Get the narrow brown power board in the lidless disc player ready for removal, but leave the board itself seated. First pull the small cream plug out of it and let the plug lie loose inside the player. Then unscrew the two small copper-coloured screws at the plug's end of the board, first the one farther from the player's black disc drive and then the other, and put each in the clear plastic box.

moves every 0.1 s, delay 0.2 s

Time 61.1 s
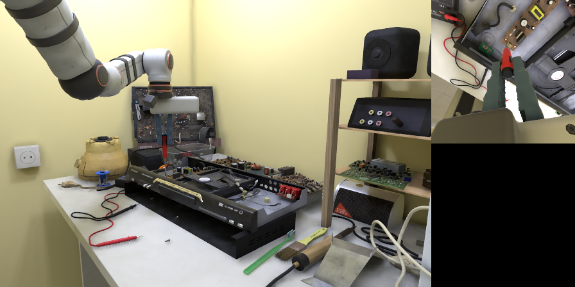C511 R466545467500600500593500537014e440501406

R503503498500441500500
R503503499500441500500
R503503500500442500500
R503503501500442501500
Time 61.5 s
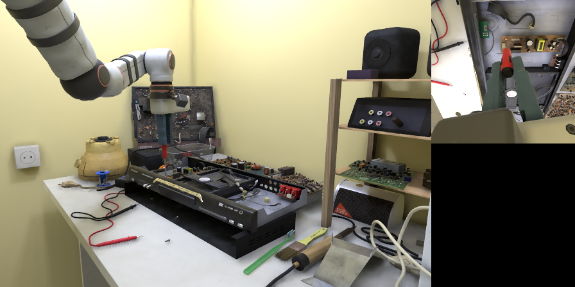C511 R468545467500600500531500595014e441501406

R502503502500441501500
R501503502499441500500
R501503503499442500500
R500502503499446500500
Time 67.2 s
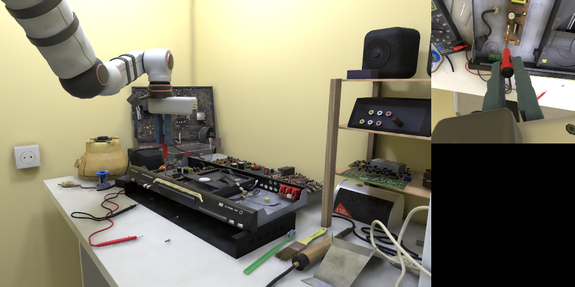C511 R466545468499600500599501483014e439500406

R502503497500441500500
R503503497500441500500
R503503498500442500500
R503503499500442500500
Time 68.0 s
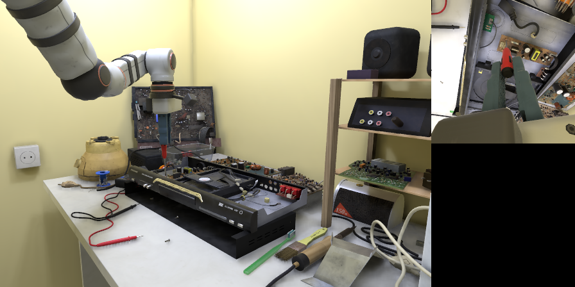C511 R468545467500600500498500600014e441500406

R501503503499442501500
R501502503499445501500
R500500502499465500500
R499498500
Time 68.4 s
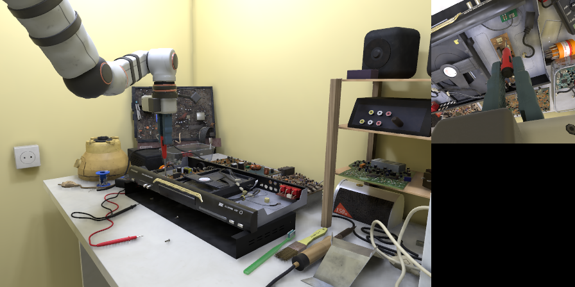C511 R469545468500600500423500564014e442499407

R498495500500498500500
R498493500
R499494499
hold
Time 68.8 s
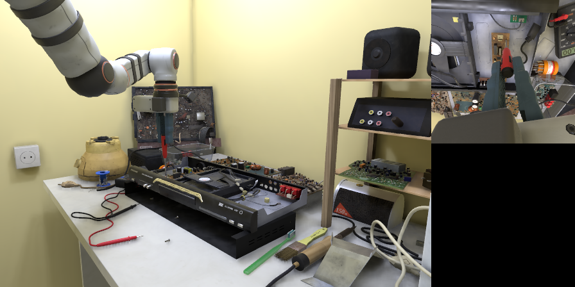C511 R469544469500600500412500547014e442499408

hold
hold
R498500498500524500500
R498500496500548500500
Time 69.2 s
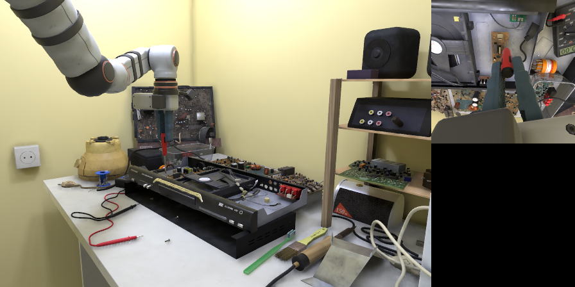C511 R470543468500600500412500547014e442499408

R497499496500556500500
R497499496501557499500
R496500496501557499500
R495500497500557500500
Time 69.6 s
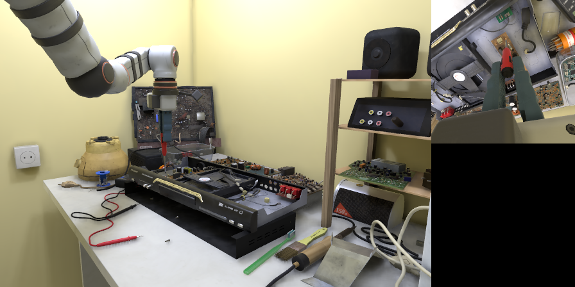C511 R469543467499600500472500596014e442500406

R495500498500557500500
R495500499500557499500
R495499500500558499500
R495499501500557500500
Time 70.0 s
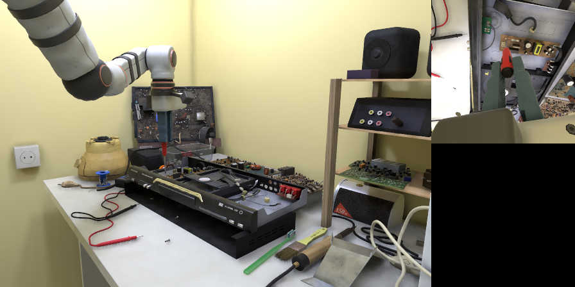C511 R467543466499600500556500583014e441501405

R495500502500557500500
R496500502500557500500
R497500503500557500500
R498500503500557500500
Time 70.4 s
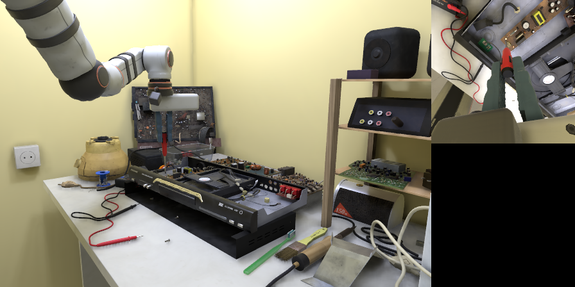C511 R466543467500600501600500510014e439501406

R499500503500557500500
R499499503500557501500
R500499503500557501500
R501500503500557501500
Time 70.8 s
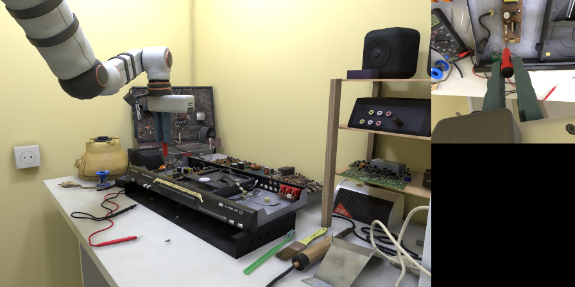C511 R465544469500600501571500430014e439500407

R502500502500557500500
R503499501500557500500
R503500501500557501500
R503501500501557501500
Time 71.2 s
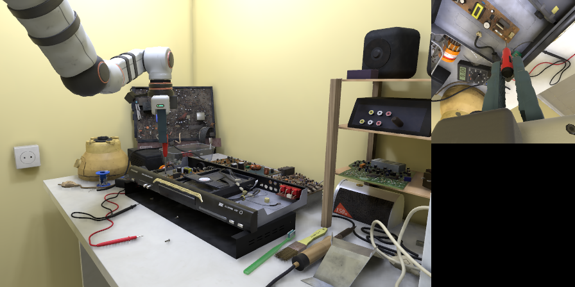C511 R467544470501600500491500400014e439498409

R503500499501557500500
R503500498500557500500
R502501497500557500500
R502501496501553500500
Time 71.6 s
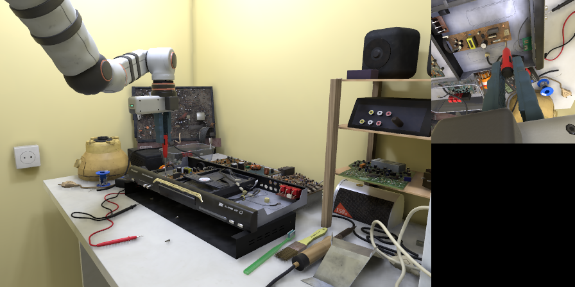C511 R468544470500600499418500443014e441498409

R501502497501533500500
R499503499501507500500
R498503500500477500500
R496503502500454500500
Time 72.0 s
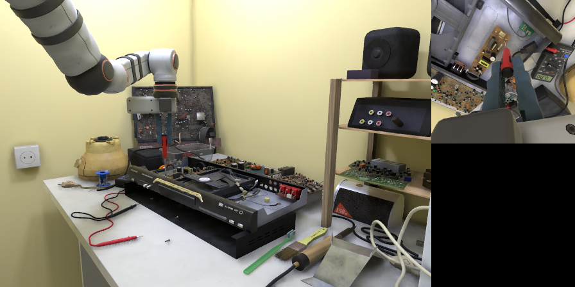C511 R469545470500600500401500489014e441498409

R495503502500444500500
R495503502499442500500
R495503501499441500500
R494503500499441500500
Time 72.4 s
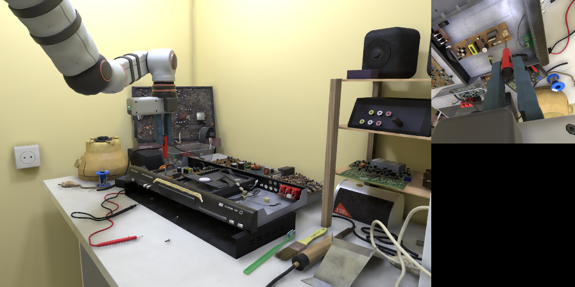C511 R468545470500600500436500423014e441498409

R494503498500441500500
R495503498500442500500
R495503497499442499500
R495503496500441499500
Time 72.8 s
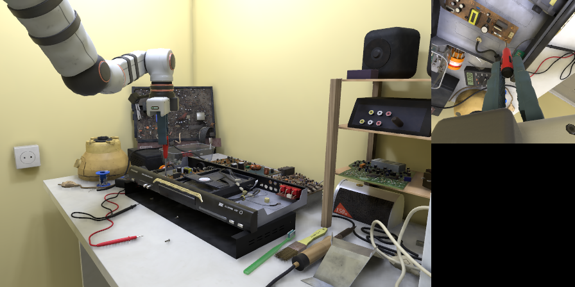C511 R466545470499600501519501402014e440499408

R497503496500442500500
R498503496499442500500
R498503495500441499500
R499503495500441499500
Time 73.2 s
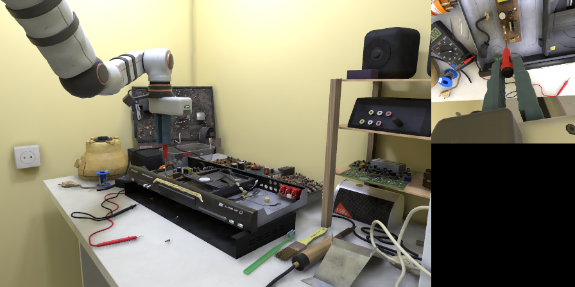C511 R466545469499600500588501452014e439500407

R500503495500442500500
R501503496500442500500
R502503497500441500500
R502503497500442500500
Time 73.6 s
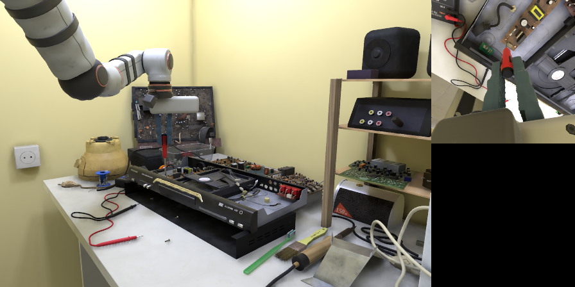C511 R466545467500600500593500537014e440501406

R503503498500442500500
R503503499500442500500
R503503500500441500500
R503503501500441500500
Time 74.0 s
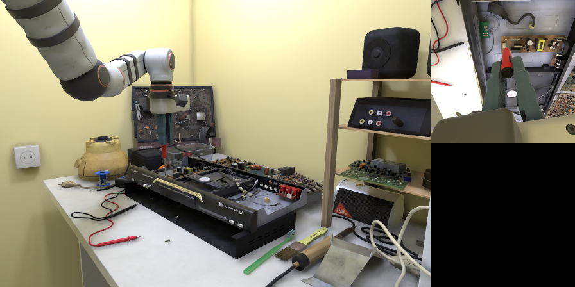C511 R468545466500600500531500595014e441501405

R502503502499441500500
R502503503499442500500
R501503503499442501500
R501502503500446501500
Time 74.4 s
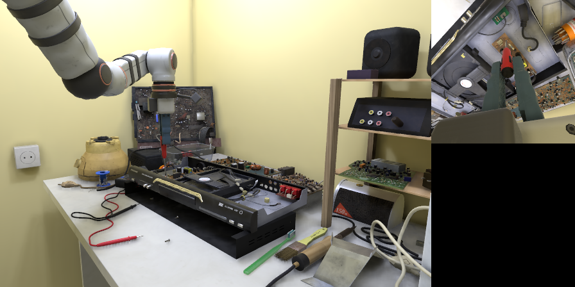C511 R469545467501600500446501584014e441500407

R500500502500466500500
R499498500500487500500
R499495500
R498493500
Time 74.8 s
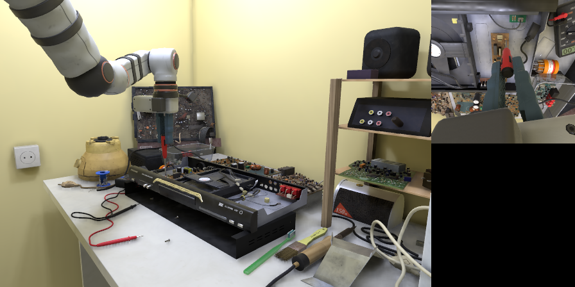C511 R470545468500600500412500547014e442499407

R498494499
hold
hold
hold
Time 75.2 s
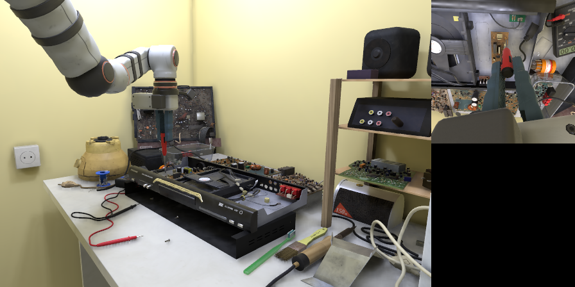C511 R469543468500600500411500546014e442499407

R499499498500525500500
R498499496500549500500
R497500496500556500500
R497500496500557499500
R496500496500557499500
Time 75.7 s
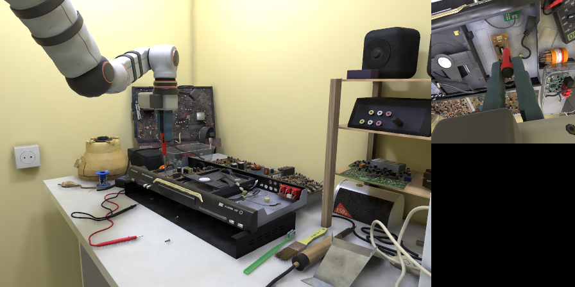C511 R469543468499600500442500582014e442499407

R495500497501557499500
R495500498501557500500
R495499499500557500500
R495500500500557500500
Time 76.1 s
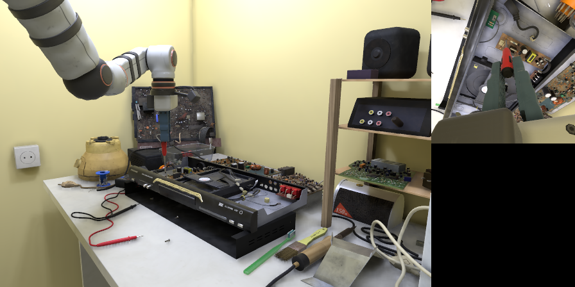C511 R468543466500600500526500596014e441501405

R495500501500557500500
R496500501499557500500
R496500502499557500500
R497500503500557500500
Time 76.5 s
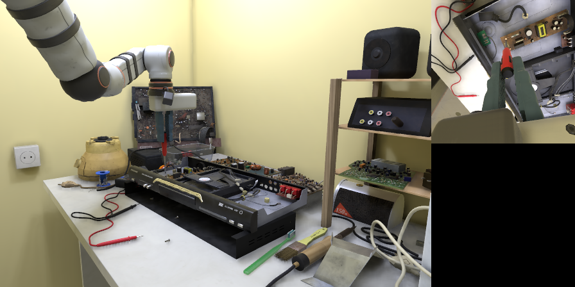C511 R466543467499600501591500542014e440501406

R498499504500557500500
R499499504500558500500
R499499503500557500500
R500500502500557500500
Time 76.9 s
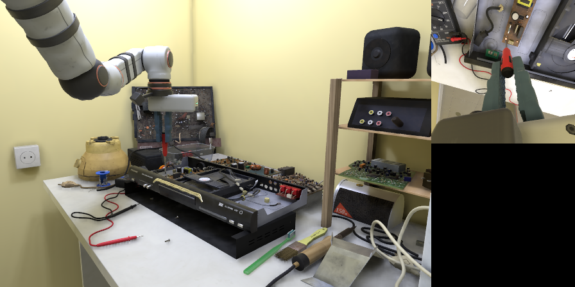C511 R465543469500600501590500456014e439500407

R501500502500557500500
R502499502500557501500
R503499502500557501500
R503500501500557500500
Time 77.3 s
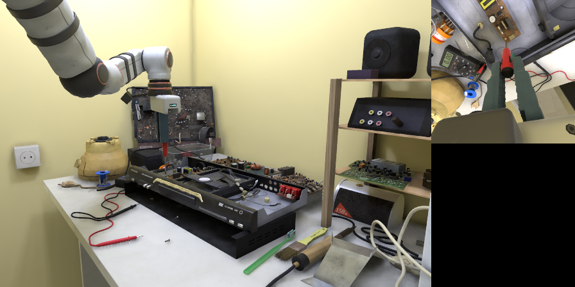C511 R466544470501600500524500403014e439499409

R503501500501557500500
R503501499501557500500
R503501498501557501500
R502500497501557500500
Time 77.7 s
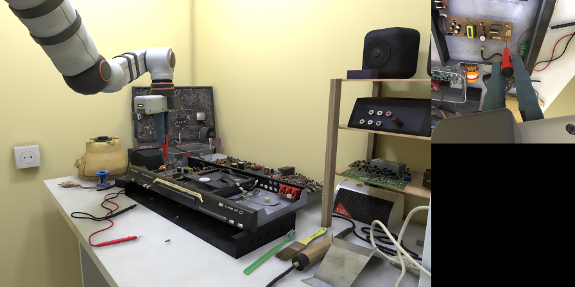C511 R468544470501600500441500420014e440498409

R502501497500553500500
R501502498501533500500
R499503499501507500500
R498503500500477500500
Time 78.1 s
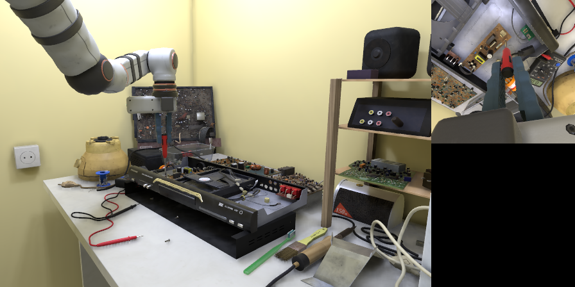C511 R469545470500600499401500487014e441498409

R496503501500453500500
R496503502500443500500
R495503501499442500500
R495503500499442499500
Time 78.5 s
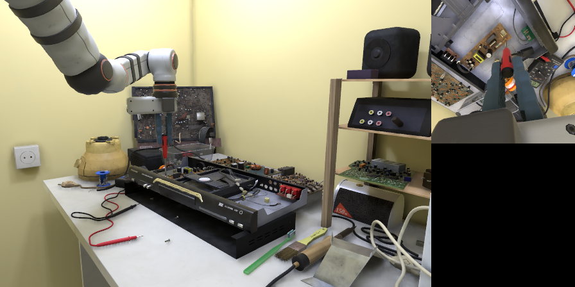C511 R468545470500600501415501447014e441498409

R495503499499442499500
R495503499499442499500
R495503498499441499500
R496503497500441499500
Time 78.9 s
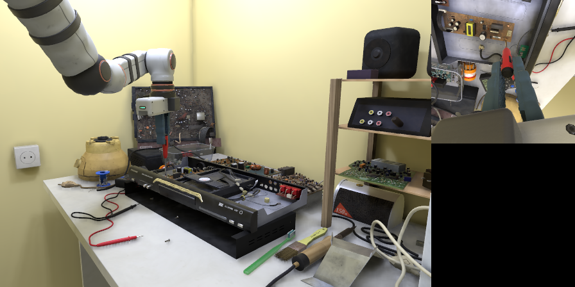C511 R467545470500600501486501401014e440498409

R496503496500442500500
R497503496500442499500
R498503495500441499500
R499503495500441499500
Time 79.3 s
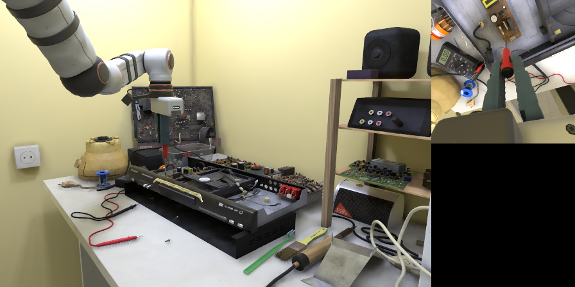C511 R466545469499600500567501426014e439500408

R500503495500442499500
R501503496500442499500
R501503496500441500500
R502503497500441500500
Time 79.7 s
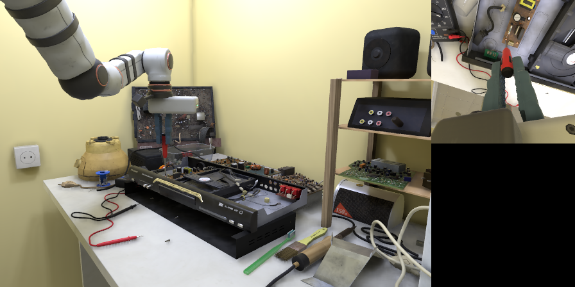C511 R466545467500600500600500505014e440501406

R502503498500442500500
R503503498500442500500
R503503499500442500500
R503503500500442500500
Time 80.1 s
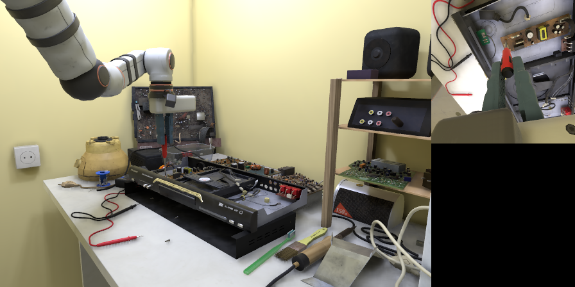C511 R467545467500600500560500580014e441501406

R503503501500442500500
R503503502500442501500
R502503503500441501500
R501502503500441500500
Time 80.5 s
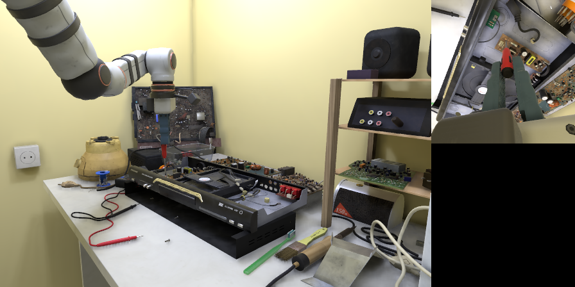C511 R469545467500600500477500597014e442500406

R500502503500446500500
R499500502499466500500
R499497501
R499494500
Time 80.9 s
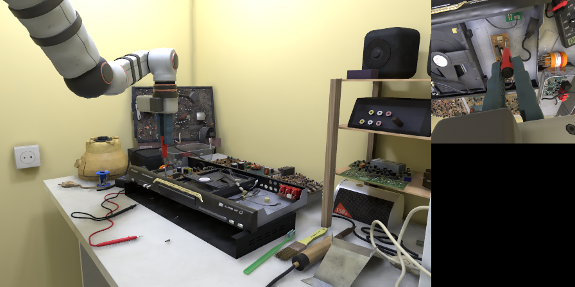C511 R469545468500600500414500551014e442499407

R499493500
R499495499500499500500
hold
hold
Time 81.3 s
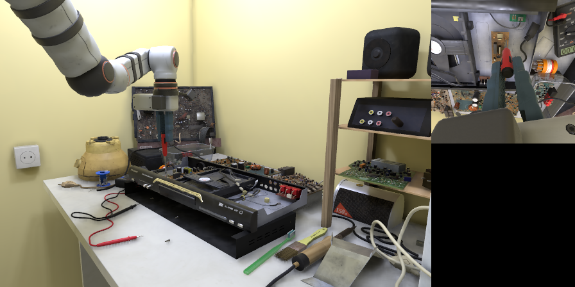C511 R470543469500600500412500547014e442499408

hold
R498498498501524500500
R497497496501549500500
R497497495500557500500
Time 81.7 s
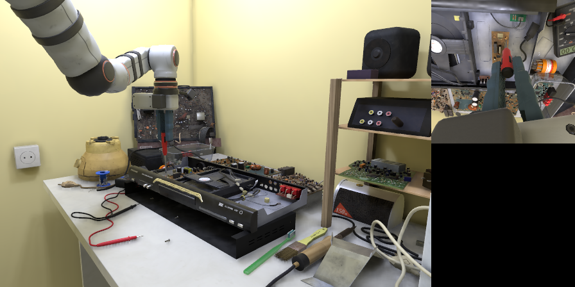C511 R469543468500600500419500559014e442499408

R497497495500557500500
R497497496500557499500
R497497496500557499500
R497498497501557500500
